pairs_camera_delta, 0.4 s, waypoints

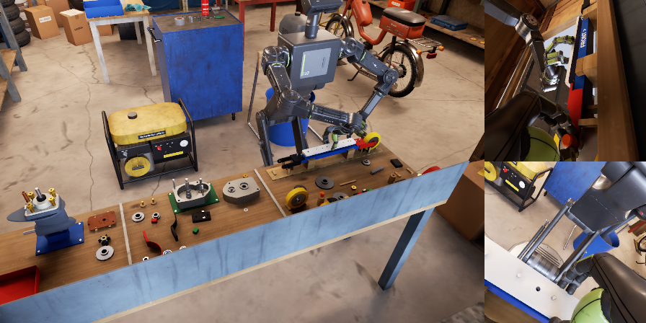R 430 -81 1663, -1 77 64, -37 -59 71, 37, tips 15 20 124, 24 71 125, 6 71 125, -10 43 56, -22 42 51. L 663 -130 1797, 35 59 -72, 81 20 56, 13, tips 15 -32 124, 24 -60 126, 6 -61 126, -10 -41 58, -22 -41 53. Base. Camera 1089, 1 -77 -64

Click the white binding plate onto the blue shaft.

R: position x=+0 y=+0 z=+0 rotation rx=+0.5 ry=+0.2 rz=+0.5 grip=-14 thumb thumb_x=+2 thumb_y=+21 thumb_z=-5 index index_x=-1 index_y=-10 index_z=-2 middle middle_x=-1 middle_y=-10 middle_z=-3 ring ring_x=+0 ring_y=+0 ring_z=+0 little little_x=+0 little_y=+0 little_z=+0 | L: position x=-7 y=-14 z=+15 rotation rx=+0.0 ry=+0.4 rz=+0.3 grip=+28 thumb thumb_x=+0 thumb_y=+19 thumb_z=+0 index index_x=-1 index_y=-20 index_z=+0 middle middle_x=+0 middle_y=-19 middle_z=-1 ring ring_x=+0 ring_y=+0 ring_z=+6 little little_x=+1 little_y=+2 little_z=+3 | base forward=+0 left=-1 turn_left=+0.0
